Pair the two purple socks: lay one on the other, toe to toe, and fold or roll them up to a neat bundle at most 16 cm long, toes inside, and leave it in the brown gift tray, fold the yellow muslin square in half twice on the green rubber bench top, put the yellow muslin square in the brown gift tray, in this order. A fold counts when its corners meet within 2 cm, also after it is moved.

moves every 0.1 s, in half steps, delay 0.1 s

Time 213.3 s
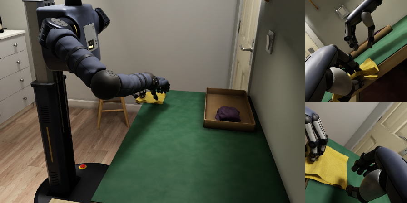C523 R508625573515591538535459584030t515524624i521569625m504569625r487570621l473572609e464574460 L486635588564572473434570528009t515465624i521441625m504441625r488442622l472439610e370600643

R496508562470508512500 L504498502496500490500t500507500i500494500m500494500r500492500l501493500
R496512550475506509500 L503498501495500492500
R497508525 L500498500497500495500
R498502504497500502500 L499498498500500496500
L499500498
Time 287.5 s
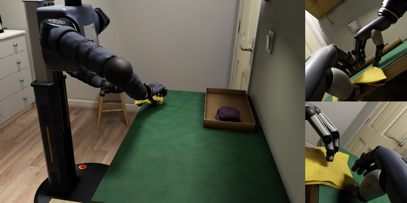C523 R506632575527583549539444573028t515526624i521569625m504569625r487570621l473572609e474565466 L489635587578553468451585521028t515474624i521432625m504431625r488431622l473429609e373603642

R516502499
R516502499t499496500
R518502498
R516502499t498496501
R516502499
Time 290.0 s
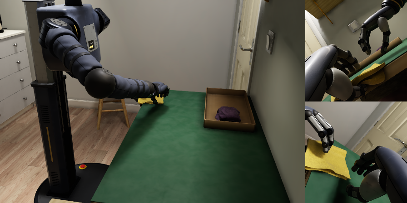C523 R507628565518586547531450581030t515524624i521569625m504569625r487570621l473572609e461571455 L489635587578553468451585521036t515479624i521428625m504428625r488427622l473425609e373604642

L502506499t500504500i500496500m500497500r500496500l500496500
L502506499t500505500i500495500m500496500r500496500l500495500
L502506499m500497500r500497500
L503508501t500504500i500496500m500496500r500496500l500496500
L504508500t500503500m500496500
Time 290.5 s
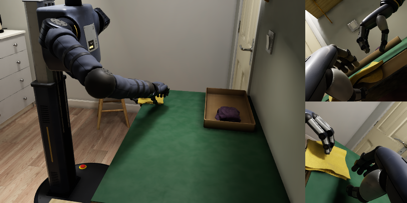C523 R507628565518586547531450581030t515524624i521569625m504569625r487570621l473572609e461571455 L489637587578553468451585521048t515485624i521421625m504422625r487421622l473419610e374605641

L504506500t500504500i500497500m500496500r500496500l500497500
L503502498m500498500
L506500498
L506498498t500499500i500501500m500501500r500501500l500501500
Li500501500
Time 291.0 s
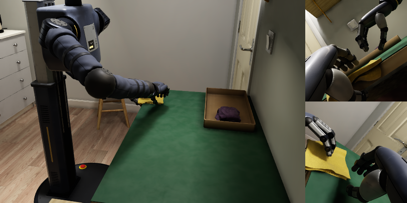C523 R507628565518586547531450581030t515524624i521569625m504569625r487570621l473572609e461571455 L491638586578553468451585521057t515489624i521418625m504417625r487417622l473415610e375606641

L498496501t500496500i500503500m500504500r500504500l500503500
L492494503t501495500i500502500m500501500l500503500
L489494502t500497500i500503500m500503500r500503500l500501500
L489496502t500497500m500501500r500503500l500503500
L489496502t500492500i500505500m500503500r500504500l500505500
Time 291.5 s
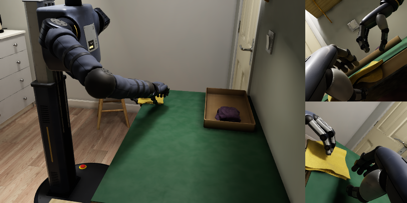C523 R507628565518586547531450581030t515524624i521569625m504569625r487570621l473572609e461571455 L490637587578553468451585521049t515485624i521421625m504420625r487421622l473418610e374605641

L491496501t500499500i500501500m499500500
L492496503t500495500i500504500m500502500r500504500l500504500
L492496503t500499500m500503500l500501500
L492496503t500497500i500505500m500505500r500503500l500503500
L494496502m500505500r500502500
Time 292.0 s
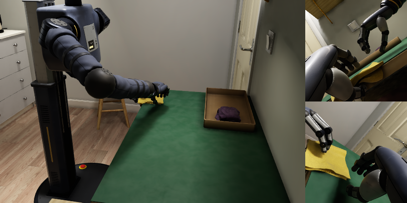C523 R507628565518586547531450581030t515524624i521569625m504569625r487570621l473572609e461571455 L487636587578553468451585521040t515479624i521426626m504423625r488426622l472424610e373603642

L496494500m500499500r500503500l500504500
L496494500t500492499i500504499m500501500
L494496502t500496500i500503500m500505500r500503500l500503500
L496496500m500505500
L497496502t500501500i500499500m500499500r500503500l500503500
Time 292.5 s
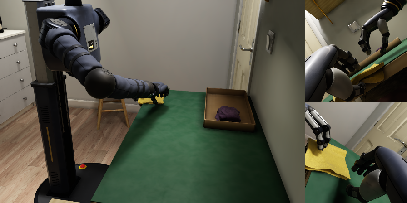C523 R507628565518586547531450581030t515524624i521569625m504569625r487570621l473572609e461571455 L486635588578553468451585521029t515473624i521431625m504428625r488430622l472429610e371601642

Lt500495499i500503499m500500499r500505500l500504500
Lt500501500i500501500m500502500r500500499l500500499
Lt500498500i500502500m500502500r500503500l500502500
Lt501493499i500504500m500502500l500502500
Lt500502500i500499500m500501500r500498500l500498500
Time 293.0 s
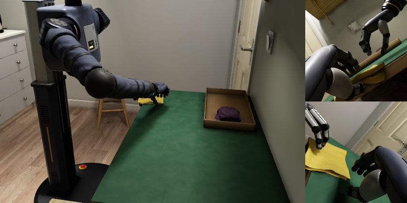C523 R507628565518586547531450581030t515524624i521569625m504569625r487570621l473572609e461571455 L485634588578553468451585521026t515473624i521433625m504431625r488434621l472432609e371601643

hold
hold
hold
hold
Ll500501500
L500500500501500502500t500499500r500505500l500505500
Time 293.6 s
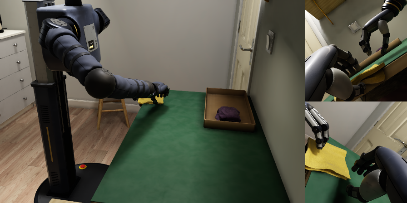C523 R507628565518586547531450581030t515524624i521569625m504569625r487570621l473572609e461571455 L485634588578553468451585521027t515474624i521432625m504432625r488432621l472430609e371601643

L500502500500500504500t501494499i500503500m500501500
L500502500502500506500t500496500i500504500m500504500r500503500
L500502500503500508500i500504500r500503500l500503500
L500502500504500507500t500499501i500504500m500504500
L500502500503500505500t500498500i500504500m500504500r500504500l500504500
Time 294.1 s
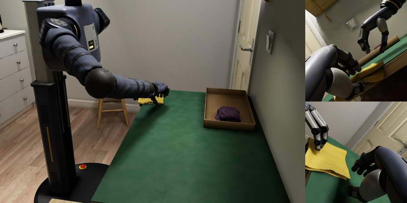C523 R507628565518586547531450581030t515524624i521569625m504569625r487570621l473572609e461571455 L485635588575558468447582522020t515470624i521436625m504436625r488437621l472436609e370601643

L500502500502500506500t500497500i500504500m500504500
L500502500503500508500t500496500i500504500m500504500r500504500l501504500
L498502501503500508500i500504500m500504500
L498502501503500505500t500497500i500505500m500504500r500505500l500505500
L500502500503500505500t500496500i500505500m500504500r500505500l500505500
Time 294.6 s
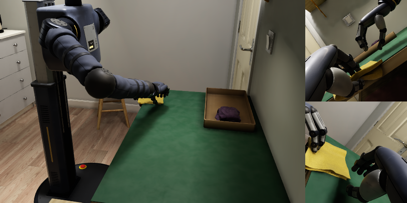C523 R507628565518586547531450581030t515524624i521569625m504569625r487570621l473572609e461571455 L485636588572563470442578524009t515466624i521443625m504442625r488443621l473441609e370600642

L500504500502500506500i500505500m500505500r500505500l500505500
L500502500500500504500t500496500i500505500m500505500r500505500l500505500
Lt500495500i500506499m500505500r500505500l500505500
Lt500494500i500507499m500505500r500505500l500504500
Lt500493500m500506500
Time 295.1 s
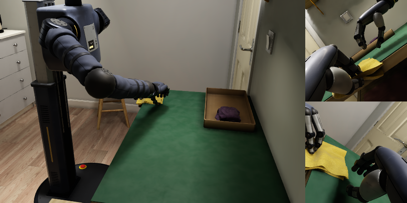C523 R507628565518586547531450581030t515524624i521569625m504569625r487570621l473572609e461571455 L485637588569566471439575525001t515464625i521448626m504448626r487450622l472449609e369600642

Lt500491497m500503498
Lt501483494i499509496m501505497
Lt502476491i498513495m501507496
hold
hold
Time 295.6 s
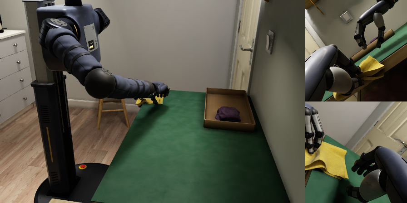C523 R507628565518586547531450581030t515524624i521569625m504569625r487570621l473572609e461571455 L485637588570566471439575525000t515464626i521449626m504449626r487452622l472451609e369600642

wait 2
L498494501
L494490502
L492488503
L494490502
L494488502
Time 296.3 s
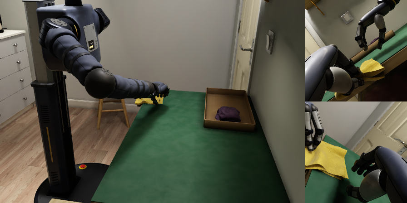C523 R507628565518586547531450581030t515524624i521569625m504569625r487570621l473572609e461571455 L484635588569566471439575525000t515464626i520450626m504450626r487453622l472451609e368598643

L493488500
hold
hold
hold
R496500524504508500500e548448524 L501504502501500497500
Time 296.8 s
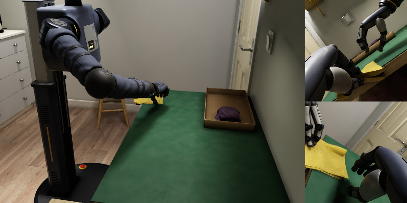C523 R507628565518586547531450581030t515524624i521569625m504569625r487570621l473572609e461571455 L483633588569566471439575525000t515464626i520450626m504450626r487453622l472451609e367597643

R495502544508516497500e577426546 L501508502500500496500
R499508543507518496500e563454550 L499512503497500495500
R500512531505514497500e535488537 L501512502496500493500
R499514517503508498500 L499510498497500492500
R500516507 L501506497498500494500
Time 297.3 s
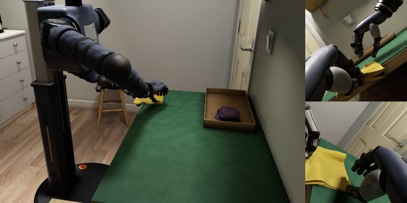C523 R507629573525583549538445574030t515524624i521569625m504569625r487570621l473572609e473561464 L483635589572562470442578524000t515464626i520450626m504450626r487453622l472451609e368598643

R500518504 L502504499498500497500
R499512503 L503502501498500497500
L502502499498500497500
L502500499498500497500t502482494i500508497m500503498r500498500l500498500
Rt501498500 L502500499497500495500t501491497i501498500m500499499r500494500l500495500
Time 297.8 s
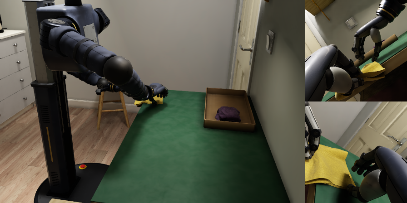C523 R507632574527583549539444573029t514526624i521569625m504569625r487570621l473572609e474564466 L483636588575559469446581523000t515464626i520450626m504450626r487453622l472451609e369599643

L503500501500500496500t500500498i501494499m500493499r500490500l501493500
Rt501497500 L503500501500500496500t500497498i501494500m500496499r500494500l500495500
Rt501497501 L503498501t500504499i500488499m500491499r500492500l500494500
Rt501496501 L503498498499500498500t500504500i500493500m500495500r500495500l500494500
L503498498498500497500t500507501i500494500m500494501r500494500l500493500
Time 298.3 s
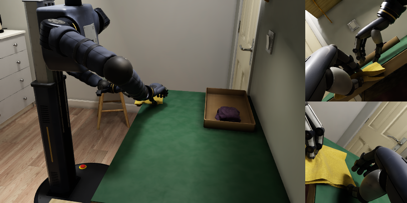C523 R507632574527583549539444573029t515526624i521569625m504569625r487570621l473572609e474564466 L484636588577555468449583522005t515463624i521443625m504443625r487443622l472443609e370600643

L504498500t500506500i500497500m500496500r500495500l500492500
Rt501496501 L504498500499500498500t500506500i500496500m500495500r500495500l500493500
R501502502 L504496500i500497500r500496500
R508502502t501495501 L503496498t500505500i500495500m500495500r500495500l500495500
R515504502 L503496498r500496500
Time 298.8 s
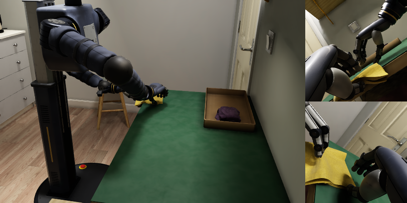C523 R507632574527583549539444573029t515525624i521569625m504569625r487570621l473572609e474564466 L485635588578554467451584521023t515472624i521435625m504434625r487434622l473432609e371601643

R518504503 L503498501499500498500
R521504503
R523506502t496497500
R523506502
R522504500t495497500
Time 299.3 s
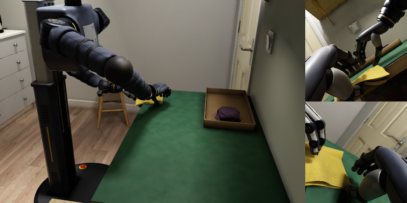C523 R511632575526583549539444573030t519524624i521569625m504569625r487570621l473572609e474564467 L485634588578553467451585520030t515476624i521431625m504431625r487430622l472428609e371601643

R520504502t494497501
R522504500t494497501
R519504500
Rt494496500
hold
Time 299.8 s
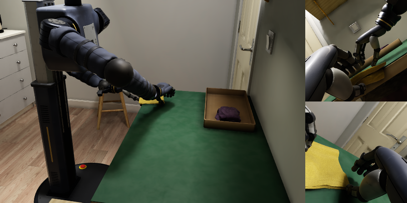C523 R516632575526583549539444573029t516525625i521569625m504569625r487570621l473572609e474566468 L485634588578553467451585520030t515476624i521431625m504431625r487430622l472428609e371601643

R503504501
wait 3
Lt500501500i500499500m500499500r500499500l500499500
L502502499t500504500i500496500m500496500r500496500l500496500
Rt497496500 L502506499t500504500i500496500m500496500r500496500l500496500
L502506499t501507500i500494500m500494500r500494500l500494500
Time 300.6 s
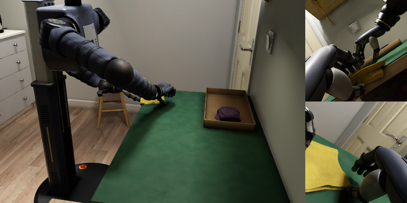C523 R517632575526583549539444573030t514524624i521569625m504569625r487570621l473572609e474567468 L486635588578553467451585520034t514478624i521428625m504428625r487428622l472426609e371601643

Rt498496500 L503506501t501504500i500496500r500496500l500496500
Rt498496501 L504506500t500506500i500495500m500495500r500495500l500495500
L504506500
L506504498t500504500i500497500m500497500r500496500l500496500
L506502498i500498500r500498500l500498500
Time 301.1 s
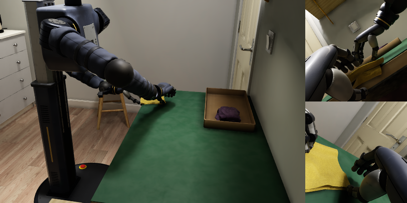C523 R517632575526583549539444573030t514524624i521569625m504569625r487570621l473572609e474567468 L486636587578553467451585520049t515485624i521422625m504421625r487421622l472419609e372602642

L511502498
L513502499
Rt499495500 L516502499
L516502499t500498500i500501500r500501500l500501500
Lt500499500
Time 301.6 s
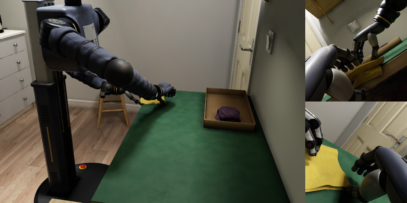C523 R517632575526583549539444573030t515524624i521569625m504569625r487570621l473572609e474566468 L489637587578553467451585520052t515487624i521420625m504420625r487419622l472417609e374604642

Rt498496501 L503498501t500497500i500503500m500503500r500503500l500503500
L498496501t500496500i500502500m500501500
L497496502t500497500i500503500m500503500r500503500
L496496500i500501500m501500500r500504500l500504500
L497496502t500495500i500503500m500502500r500505500l500506500
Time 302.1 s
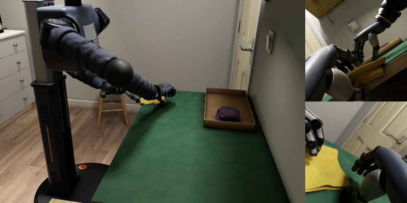C523 R517632575527583549539444573030t515524625i521569625m504569625r487570621l473572609e474566468 L490636587578553467451585520045t515483624i521423625m504423625r487423622l472421609e374605642

L498496501t500496500i500505500m500505500r500505500l500504500
L498496501t500496500r500506500l500504500
L497498499t500497500i500505500m500505500l500504500
Rt499496500 L497500502501500502500t500497500i500505500m500504500r500506500l500505500
Lt500497500i500505500m500504500l500505500
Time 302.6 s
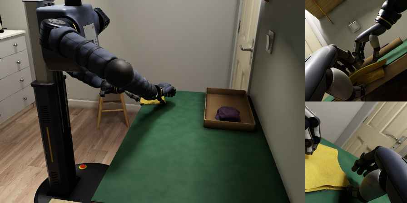C523 R517632575526583549539444573030t515524625i521569625m504569625r487570621l473572609e474566468 L489635587578553467451585521033t515477624i521430625m504429625r487431622l472428609e373604642

L498502501502500503500t500493500i500505500m500504500r500506500l500505500
L498502501502500503500t500496500i500505500m500504500l500505500
L497502502500500504500t500493500i500505500m500508500r500506500l500506500
L497502502502500506500t500496500i500505500m500504500l501505500
L498502501503500508500t499496500i500505500m500505500r500506500l501506500
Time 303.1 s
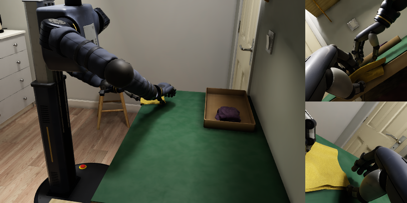C523 R517632575527583549539444573030t515524624i521569625m504569625r487570621l473572609e474567468 L488636588576556468448583522018t516470624i521438625m504437625r487440622l472437609e373603643

L498504501503500505500t499496500i500505500m500505500r500506500l500506500
Rt499496501 L498504501503500505500t500496500i500505500r500506500l500506500
Lt500496500i500505500m500505500r500506500l500506500
Lt500495500i500506500m500505500r500506500l500506500
Lt500495500i500506500m500505500r500505499l500506500
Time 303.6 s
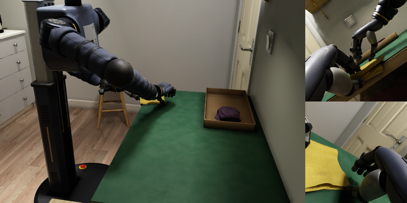C523 R517632575527583549539444573030t515524624i521569625m504569625r487570621l473572609e474567468 L487636588574560469445580524005t515464624i521445626m504444625r487449622l472446610e372602643

Lt500495500i500507499m500505500
Lt500493500i500507498m500505500
Li499504499m500506500
Lt501491498i499505499m500502499
Lt501486496i499508497m501504498
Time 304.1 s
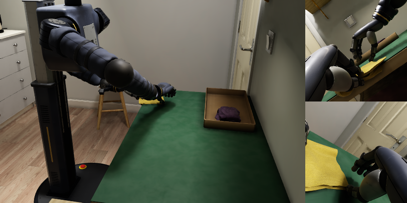C523 R517632575527583549539444573030t515524624i521569625m504569625r487570621l473572609e474567468 L487636588574560469445580524000t515464627i521448626m504449627r487453621l472451610e372602643

Lt502481494i499511496m501505497
Lt502480493i499511496
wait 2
R498496497t498496501
R497490495
R495486492
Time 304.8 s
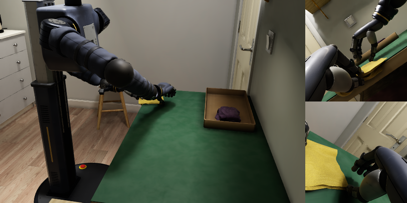C523 R517632575526583549539444573031t514523625i521569625m504569625r487570621l473572609e474566468 L487636588574560469445580524000t515464626i523449626m504449626r487453621l472451610e372602643

R491486487500498500500t501502499
R483490477497494502500t502503499
R473492469495490503500t501503499
R465492463492486503500
R461494461492482503500t500501500
